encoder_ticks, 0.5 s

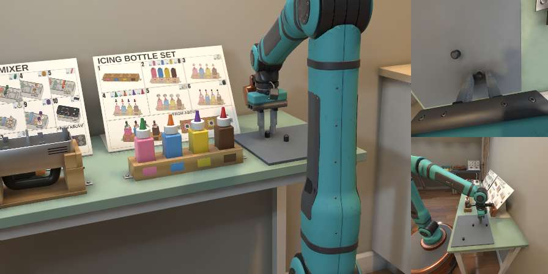R joints 36 -4 118 0 66 -13, 488 -308 32, 0 0 -100, 39 92 0, 27. Camera -494 848 506, 70 -64 -31, -68 -73 -4
2455,2003,3387,2047,2801,1904,27

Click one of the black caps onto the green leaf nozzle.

2456,2005,3391,2047,2797,1898,0
